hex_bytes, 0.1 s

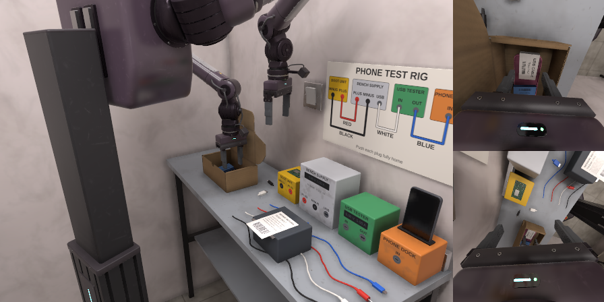R 155 257 989, -1 100 0, -58 0 -82, 110. L 0 464 1108, 1 100 0, -89 1 -46, 57. Base. Camera 546, -2 35 94, 100 5 0

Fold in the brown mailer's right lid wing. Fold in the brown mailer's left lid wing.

74B7D788D80A80292558479D8317617F48547E3BF6800800800
